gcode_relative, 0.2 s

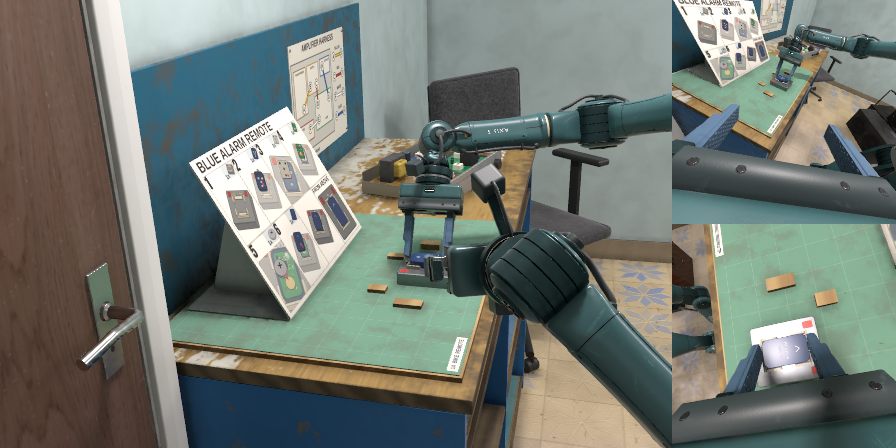R 506 -352 62, 10 53 -84, 98 -20 -1, 57. L 446 111 249, 12 -93 -34, -99 -13 2, 110. Base. Camera 516 854 578, 12 -93 -35, -99 -10 -6

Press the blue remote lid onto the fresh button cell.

T1 G91 G1 X0.0 Y-0.2 Z-2.1 A0.0 B0.0 C0.0 S51.4
